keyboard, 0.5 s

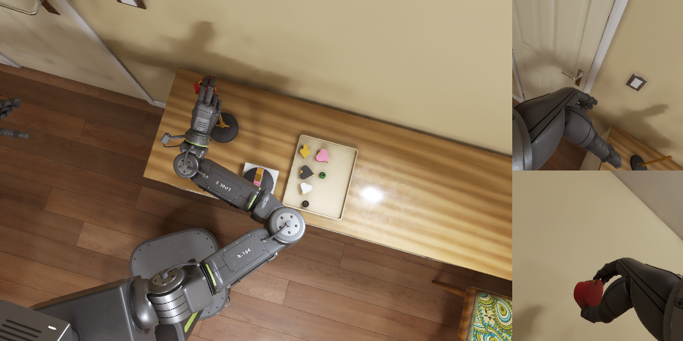R -116 916 327, 18 29 94, 29 -93 23, 45, tips 14 11 105, 20 68 105, 6 68 105, -8 35 47, -18 35 43. L -552 867 233, 81 53 24, 40 -20 -89, 81, tips 13 10 103, 18 -89 104, 3 -89 105, -11 -90 102, -24 -88 86. Base. Camera 1357, 1 99 12, 100 -1 0

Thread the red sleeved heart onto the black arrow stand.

R> d6 f40 s5 i2 e12 j17 x15
